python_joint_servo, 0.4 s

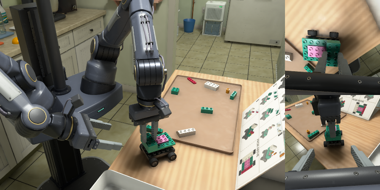R joints 31 27 23 116 54 37 -127, 467 -113 131, 33 80 -50, 92 -38 0, 87. L joints -24 50 4 78 -24 64 17, 515 -5 89, 0 0 -100, -39 -92 0, 24. Torso joints 522. Base. Camera 936 -464 609, -60 62 -51, 72 69 -1
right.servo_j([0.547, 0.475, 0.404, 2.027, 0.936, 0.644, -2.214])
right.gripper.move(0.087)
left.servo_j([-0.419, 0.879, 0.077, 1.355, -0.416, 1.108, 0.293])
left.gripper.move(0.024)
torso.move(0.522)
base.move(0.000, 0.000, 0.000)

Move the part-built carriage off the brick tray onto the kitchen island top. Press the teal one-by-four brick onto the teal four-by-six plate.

left.servo_j([-0.421, 0.877, 0.075, 1.359, -0.418, 1.107, 0.296])
left.gripper.move(0.039)
